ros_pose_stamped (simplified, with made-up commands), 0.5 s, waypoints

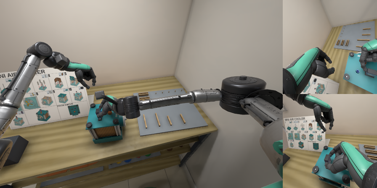R 451 89 198, 6 68 -73, 100 -7 1, 11, tips 15 29 124, 15 64 125, 7 45 62, -10 43 56, -22 42 51. L 582 123 262, -13 -11 -98, -65 76 0, 6, tips 15 -32 124, 16 -63 125, 7 -43 74, -9 -40 66, -22 -39 59. Base. Head -14 41. Camera 93 -20 608, 71 -18 -68, -23 -97 1
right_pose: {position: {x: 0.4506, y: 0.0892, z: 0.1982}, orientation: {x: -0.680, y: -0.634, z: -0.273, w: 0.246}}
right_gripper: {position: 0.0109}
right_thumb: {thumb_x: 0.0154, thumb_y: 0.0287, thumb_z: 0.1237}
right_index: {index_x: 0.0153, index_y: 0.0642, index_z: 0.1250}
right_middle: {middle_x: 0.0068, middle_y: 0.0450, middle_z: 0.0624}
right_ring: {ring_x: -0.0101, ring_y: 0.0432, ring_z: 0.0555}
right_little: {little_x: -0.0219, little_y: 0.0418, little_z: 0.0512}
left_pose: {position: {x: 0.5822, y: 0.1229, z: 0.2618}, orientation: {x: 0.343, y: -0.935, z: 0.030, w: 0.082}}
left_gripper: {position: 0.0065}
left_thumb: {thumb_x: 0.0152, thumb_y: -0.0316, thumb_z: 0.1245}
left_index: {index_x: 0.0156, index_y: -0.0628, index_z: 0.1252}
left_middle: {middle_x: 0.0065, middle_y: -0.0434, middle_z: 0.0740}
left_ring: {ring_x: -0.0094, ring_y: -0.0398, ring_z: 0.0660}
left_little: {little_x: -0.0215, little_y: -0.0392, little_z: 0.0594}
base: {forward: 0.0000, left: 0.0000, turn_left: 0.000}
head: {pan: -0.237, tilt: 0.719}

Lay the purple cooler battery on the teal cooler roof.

right_pose: {position: {x: 0.4507, y: 0.0901, z: 0.1933}, orientation: {x: -0.674, y: -0.633, z: -0.288, w: 0.249}}
right_gripper: {position: 0.0000}
right_thumb: {thumb_x: 0.0153, thumb_y: 0.0367, thumb_z: 0.1214}
right_index: {index_x: 0.0162, index_y: 0.0560, index_z: 0.1226}
right_ring: {ring_x: -0.0102, ring_y: 0.0435, ring_z: 0.0553}
right_little: {little_x: -0.0213, little_y: 0.0410, little_z: 0.0515}
left_pose: {position: {x: 0.5820, y: 0.1227, z: 0.2616}, orientation: {x: 0.343, y: -0.935, z: 0.030, w: 0.082}}
left_gripper: {position: 0.0068}
left_thumb: {thumb_x: 0.0152, thumb_y: -0.0315, thumb_z: 0.1245}
left_index: {index_x: 0.0156, index_y: -0.0629, index_z: 0.1253}
left_middle: {middle_x: 0.0057, middle_y: -0.0435, middle_z: 0.0739}
left_ring: {ring_x: -0.0094, ring_y: -0.0398, ring_z: 0.0659}
left_little: {little_x: -0.0210, little_y: -0.0392, little_z: 0.0589}
base: {forward: 0.0002, left: -0.0001, turn_left: 0.000}
head: {pan: -0.235, tilt: 0.719}
